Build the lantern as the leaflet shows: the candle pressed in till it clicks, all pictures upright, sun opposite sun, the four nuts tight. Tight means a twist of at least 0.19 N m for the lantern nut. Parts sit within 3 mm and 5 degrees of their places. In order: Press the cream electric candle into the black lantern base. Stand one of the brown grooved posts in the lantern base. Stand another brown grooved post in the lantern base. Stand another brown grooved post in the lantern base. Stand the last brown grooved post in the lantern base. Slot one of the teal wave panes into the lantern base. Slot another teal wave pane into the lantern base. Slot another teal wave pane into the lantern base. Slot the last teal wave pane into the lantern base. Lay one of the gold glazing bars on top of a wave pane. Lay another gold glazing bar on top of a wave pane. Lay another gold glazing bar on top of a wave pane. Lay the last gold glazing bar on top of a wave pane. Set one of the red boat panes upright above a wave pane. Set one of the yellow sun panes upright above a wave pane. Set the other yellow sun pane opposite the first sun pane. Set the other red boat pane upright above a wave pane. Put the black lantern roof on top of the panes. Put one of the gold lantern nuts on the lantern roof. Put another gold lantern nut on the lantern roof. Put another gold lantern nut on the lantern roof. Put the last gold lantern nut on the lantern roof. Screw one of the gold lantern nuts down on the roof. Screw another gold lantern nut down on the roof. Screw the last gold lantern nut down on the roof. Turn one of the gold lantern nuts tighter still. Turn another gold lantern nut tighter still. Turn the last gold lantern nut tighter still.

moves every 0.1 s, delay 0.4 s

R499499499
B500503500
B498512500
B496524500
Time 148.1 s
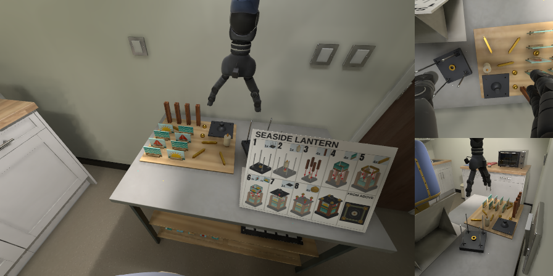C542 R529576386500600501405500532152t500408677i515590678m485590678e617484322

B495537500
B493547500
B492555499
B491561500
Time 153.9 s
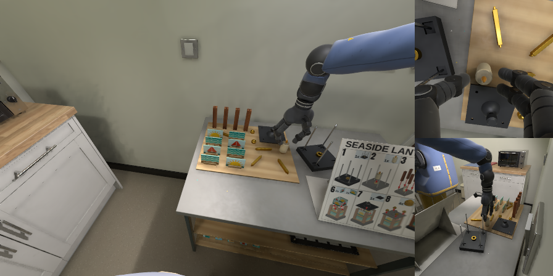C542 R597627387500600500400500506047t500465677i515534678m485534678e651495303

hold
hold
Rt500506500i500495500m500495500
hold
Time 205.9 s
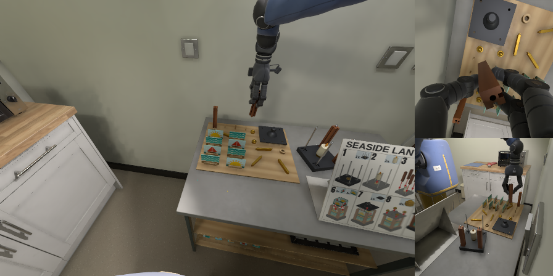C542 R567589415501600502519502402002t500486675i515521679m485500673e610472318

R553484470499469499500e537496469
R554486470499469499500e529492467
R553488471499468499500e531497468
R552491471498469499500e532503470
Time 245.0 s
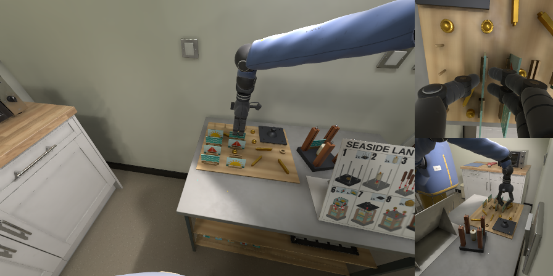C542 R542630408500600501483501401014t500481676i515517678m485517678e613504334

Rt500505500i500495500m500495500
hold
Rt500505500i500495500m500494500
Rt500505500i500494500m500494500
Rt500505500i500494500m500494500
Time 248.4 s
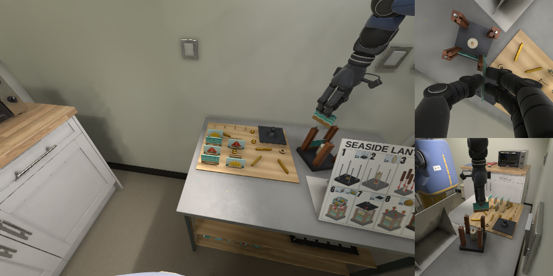C542 R629584384495600501407495465000t500488676i515510678m485510678e663482277

R504509498
R500503499
hold
R498499499
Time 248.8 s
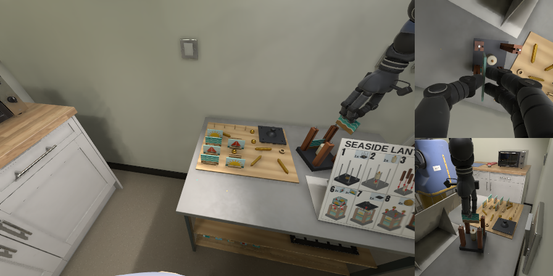C542 R647590379494600501401494486000t500488676i515510678m485510678e669487271

hold
R499500499501500499500
R498503499504500498500
R498505499505500498500
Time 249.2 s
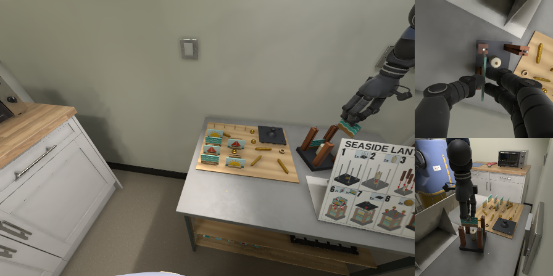C542 R647591379494600501401494486000t500488676i515510678m485510678e670488271

R498504498
R499502498502500500500
R498501497
R499500497500500500500
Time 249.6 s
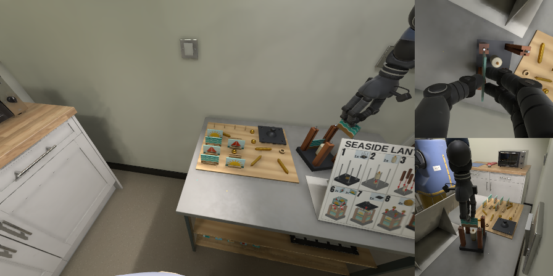C542 R647593379496600505401497486000t500488676i515510678m485510678e672489268

R499500499498500500500
R498502501497500500500
R498502502496500500500
R498501502497500499500
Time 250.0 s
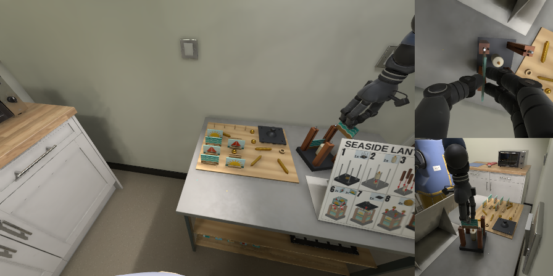C542 R647594378496600506401497486000t500488676i515510678m485510678e673490267

hold
hold
hold
hold
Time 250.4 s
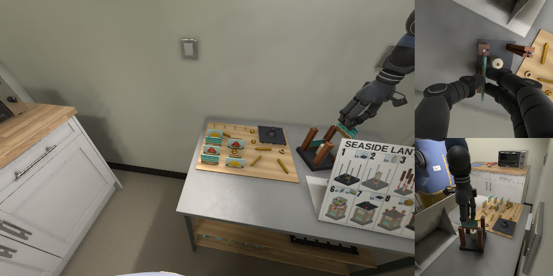C542 R647595379496600502401496486000t500488676i515510678m485510678e671490271

R499504500500500501500
R499511500
R500521499500500502500e506514502
R499529499500500504500e508519503
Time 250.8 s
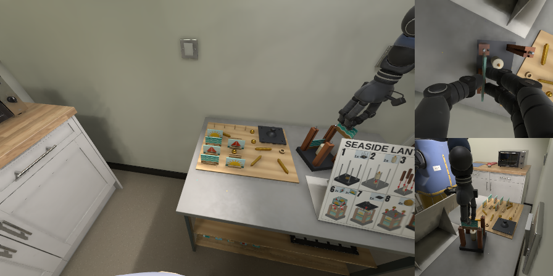C542 R647595379497600501401497486000t500488676i515510678m485510678e670490272

R500534499500500505500e509522503
R500535499500500505500
R499535499500500505500
R499533499500500505500
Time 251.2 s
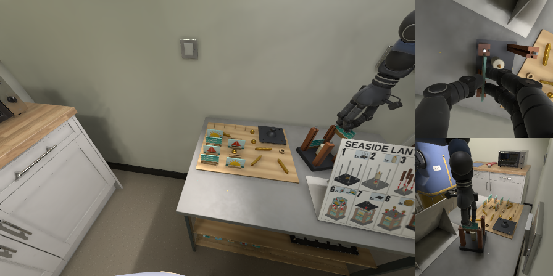C542 R648602379494600501401495486000t500488676i515510678m485510678e673494273

R499527499500500504500
R499519499
R499512499e506519502
R499507499e506519501
